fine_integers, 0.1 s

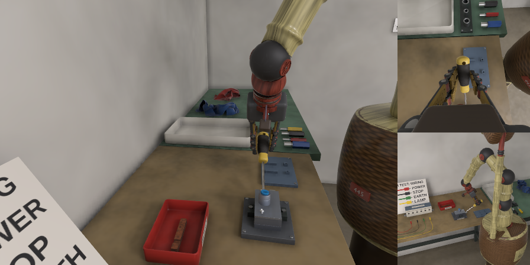R 418 -146 110, -21 -40 -89, -89 46 0, 32. Camera 753 448 412, -22 -91 -36, -97 25 -4
41817,-14594,10978,14167,-23198,3342,3176

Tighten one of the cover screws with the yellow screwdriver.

42149,-14105,11129,14188,-23237,3329,91
